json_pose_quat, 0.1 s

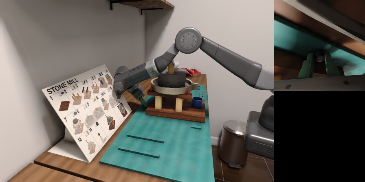R 683 68 832, -32 -45 -83, 82 -58 0, 23. Camera 206 862 1258, 52 -78 -35, -84 -55 -2
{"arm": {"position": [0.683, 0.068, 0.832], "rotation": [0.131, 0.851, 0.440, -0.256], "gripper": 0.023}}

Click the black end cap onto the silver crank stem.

{"arm": {"position": [0.686, 0.069, 0.852], "rotation": [0.133, 0.850, 0.443, -0.252], "gripper": 0.000}}
